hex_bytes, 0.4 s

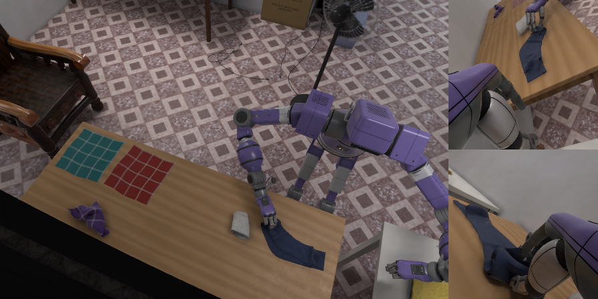R 235 1358 420, 16 82 -55, 22 -57 -79, 15, tips 15 29 125, 24 59 126, 6 59 126, -10 40 66. L 675 1212 193, 0 100 -1, 98 0 -17, 24, tips 15 -19 124, 15 -74 125, 7 -43 74, -10 -40 66. Base. Camera 2184, 1 86 52, 100 -1 0

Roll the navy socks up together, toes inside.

8057F6822800800800FFF7FD8297F98007A67FA8017A57FC800800800800800800800800800C02800800800800800800800800800800800800800800800
